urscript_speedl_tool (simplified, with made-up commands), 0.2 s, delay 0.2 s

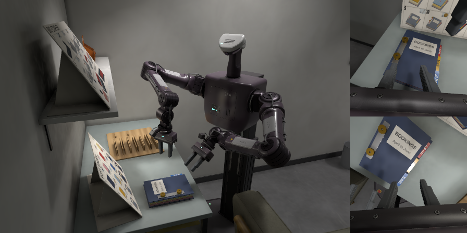R -49 644 1031, 0 100 0, -84 0 55, 44. L 71 696 991, -67 62 -41, -53 0 85, 44. Base. Camera 834, 0 40 92, 100 0 0

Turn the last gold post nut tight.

right: speedl(in_tool([-0.004, -0.005, -0.003, 0.00, 0.00, 0.00]), a=5)
right: rq_move(153)
left: speedl(in_tool([0.000, 0.002, 0.001, 0.00, 0.00, 0.00]), a=5)
left: rq_move(152)
set_base([0.000, 0.000, 0.00])
